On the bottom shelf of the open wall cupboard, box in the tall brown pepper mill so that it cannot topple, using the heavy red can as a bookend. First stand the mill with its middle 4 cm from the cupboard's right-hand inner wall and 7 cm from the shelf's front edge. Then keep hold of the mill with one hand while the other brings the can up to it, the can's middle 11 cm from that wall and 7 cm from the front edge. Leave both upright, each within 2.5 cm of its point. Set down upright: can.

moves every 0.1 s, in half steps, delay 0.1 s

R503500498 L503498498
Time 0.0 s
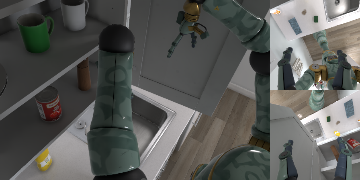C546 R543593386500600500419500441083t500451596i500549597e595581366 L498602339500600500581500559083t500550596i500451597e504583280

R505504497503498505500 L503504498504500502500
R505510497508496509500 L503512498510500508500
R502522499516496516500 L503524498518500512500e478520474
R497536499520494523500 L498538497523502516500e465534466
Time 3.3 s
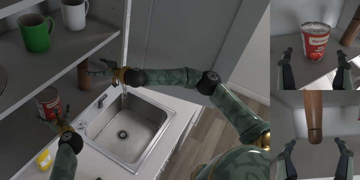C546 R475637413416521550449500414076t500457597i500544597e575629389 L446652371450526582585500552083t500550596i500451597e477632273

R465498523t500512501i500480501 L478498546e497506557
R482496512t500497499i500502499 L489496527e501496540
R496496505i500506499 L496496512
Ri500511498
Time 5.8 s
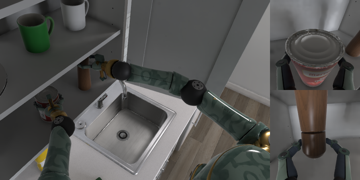C546 R465636419416521550449500414041t500471596i500523596e563631380 L440652382450526582585500552069t500540597i500460597e476632285

Rt500531489i500461478 Lt500463492i500553481
R508496497t500528490i500463481
R507492496t500525492i500465484 Lt500464493
R507486496t500523494i500467486
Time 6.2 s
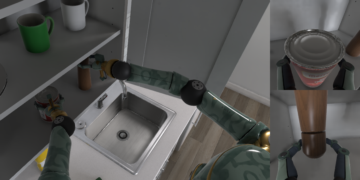C546 R465636419416521550449500414040t500473596i500523596e563631380 L440652383450526582585500552067t500538596i500461597e476632285

R508484494t500520495i500469488
Rt500519495i500470488
R509496496t500519496i500470489
Rt500518496i500471489
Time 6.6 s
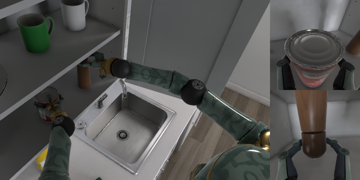C546 R465634419416521550449500414040t500472596i500524596e563630379 L440652382450526582585500552067t500538596i500461597e476632285

Rt500519496
hold
hold
R517498508500506500500
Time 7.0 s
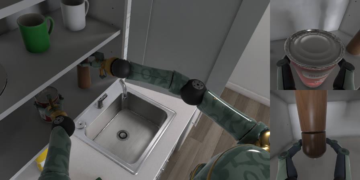C546 R465634419416521550449500414040t500472596i500524596e563630379 L440652382450526582585500552067t500538596i500461597e476632285

R530498523500512500500t500520495i500470488
R549498544500520500500
R561500558500528500500
R559500559500530500500
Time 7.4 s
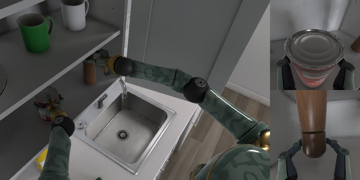C546 R471634427422521559440500420040t500472596i500524596e566630382 L440652382450526582585500552067t500538596i500460597e476632285

R550502549500526500500
R537506533501518502500 L503492498
R525508519501510502500 L503488498
R514508507500504500500 L505482497
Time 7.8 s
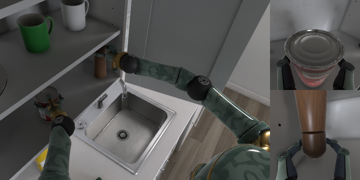C546 R480635437433520571427500431040t500472596i500524596e569631385 L440652382450526582585500552067t500538596i500460597e476631285

R509508499 L508480497
hold
L506490498
hold
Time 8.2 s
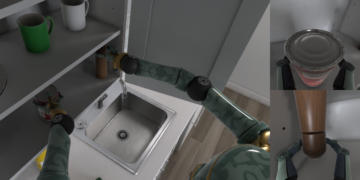C546 R480636438433521572427500432040t500472596i500524596e570632386 L440649382450526582585500552067t500538596i500460597e476630285

hold
hold
hold
L507496500
hold
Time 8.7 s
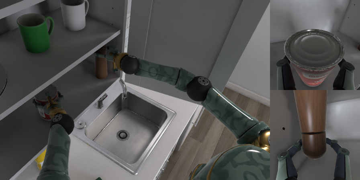C546 R480637438433521572427500432040t500472596i500524596e569632386 L440649382450526582585500552067t500538596i500460597e476630285

hold
hold
L514496510500502500500
Ri500471489 L523496523500506500500
L539496544500510500500
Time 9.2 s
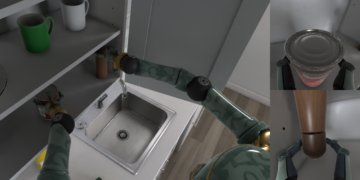C546 R480637437433521572427500432040t500472596i500524596e569632386 L440649383450526583586500552067t500538596i500460597e476630286

L553496561500514500500
L560496571500518500500
L562498574500520500500
L562498574501518502500e519492571
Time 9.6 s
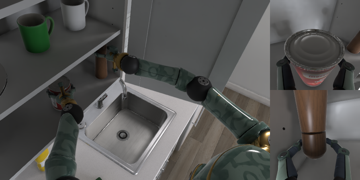C546 R480637438433521572427500432040t500473596i500524596e569632386 L450649396459526587590500543067t500538596i500461597e477630295

L561496572501518502500
L559494574500518500500
L557496570500518500500
L551498562500514500500
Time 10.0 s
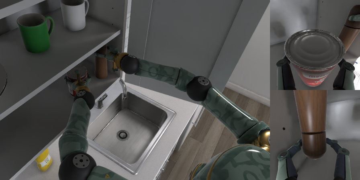C546 R480637438433521572427500432040t500473596i500524596e569632386 L462649412471526592595500530067t500538596i500460597e482628310

L541502550500512500500
L528506531500508500500
L519508518500504500500
L511510505500502500500
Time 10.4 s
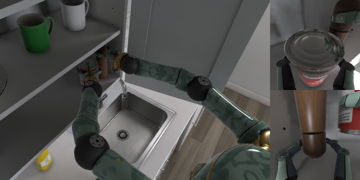C546 R480637438433521572427500432040t500473596i500524596e569632386 L470650424480526595598500521067t500538596i500461597e488628321

L506510498
L504506495
hold
hold
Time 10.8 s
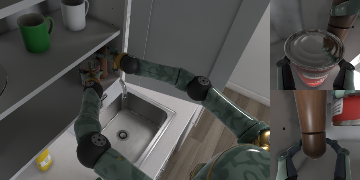C546 R480637438433521572427500432040t500473596i500524596e569632386 L470652425481526595598500520067t500538596i500461597e488630322

hold
Lt500472497i500543491
Lt500490501i500516501
Lt500501500i500499500
Lt500503500i500497500
Lt500505500i500496501
Lt500511499i500493500
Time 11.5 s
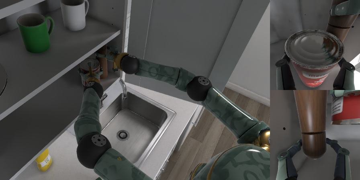C546 R480637438433521572427500432040t500473596i500524596e569632386 L471652425481526595598500520072t500541596i500458597e488630322

Lt500509500
R508500497 Lt500505500
hold
Lt500499500
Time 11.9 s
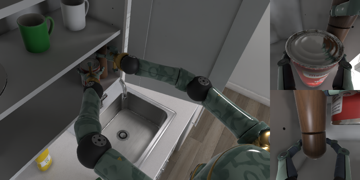C546 R480637438433521572427500432040t500473596i500524596e569632386 L470652425481526595598500520083t500551596i500451597e488630322

hold
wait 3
L507502496
hold
hold
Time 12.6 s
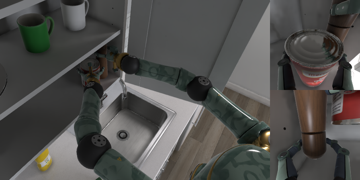C546 R480637438433521572427500432040t500473596i500524596e569632386 L471652425481526595598500520083t500550596i500451597e488630322

hold
R508498497
hold
hold
L505498497
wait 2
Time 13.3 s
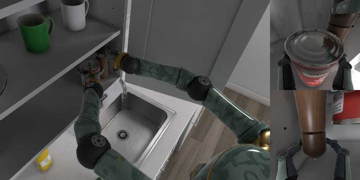C546 R480636438433521572427500432040t500473596i500524596e570632386 L471652425481526595598500520083t500550596i500451597e488630322

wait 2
Rt500513498i500478494 L508500490
Rt500504500i500493499 L509498482
Rt500499500i500501500 L510498469
Rt500497500i500503500 L513496458
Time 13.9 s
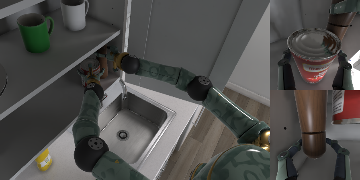C546 R480636438433521572427500432042t500472596i500525597e570632386 L471652423481526595598500520083t500550596i500451597e487630320

R510500491t500495500i500506500 L515494447
R516502484t500491500i500510500 L517492440e474510447
R527500475t500495500i500508500 L518492437e477510448
R534498465t500498500i500505500 L516492438
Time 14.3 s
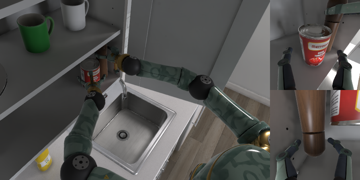C546 R482637436433521572427500432056t500465596i500532597e572632387 L473651412481526595598500520083t500550596i500451597e481632309

R548498453t500501500i500501500 L517492440
R559498444 L517494443
R562498439 L515494451
R561500437e545514520 L512496461
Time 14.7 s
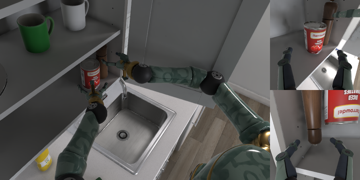C546 R492637425433521572427500432059t500465596i500535597e583632394 L476650399481526595598500520083t500550596i500451597e477633297

R549500450 L509496474
R532498469 L507496486
R517498486
hold
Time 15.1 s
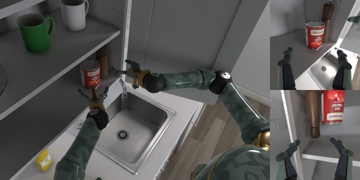C546 R500637416433521572427500432059t500465596i500535597e591634397 L477649394481526595598500520083t500550596i500451597e476633291

hold
hold
L505498497
hold
R505498497
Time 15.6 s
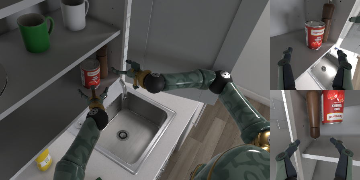C546 R500637416433521572427500432059t500465596i500535597e591634397 L477650394481526595598500520083t500550596i500451597e476633291

R508496497
hold
hold
hold
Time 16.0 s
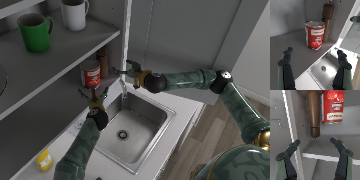C546 R501637416433521572427500432059t500465596i500535597e591633398 L477650394481526595598500520083t500550596i500451597e476633291

hold
hold
hold
hold
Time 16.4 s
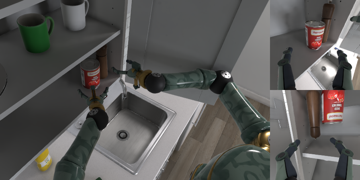C546 R501637416433521572427500432059t500465596i500535597e591633398 L477650394481526595598500520083t500550596i500451597e476633291

hold
hold
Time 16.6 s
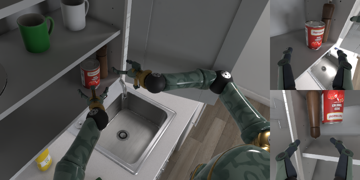C546 R501637416433521572427500432059t500465596i500535597e591633398 L477650394481526595598500520083t500550596i500451597e476633291

hold
hold
hold
hold
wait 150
done
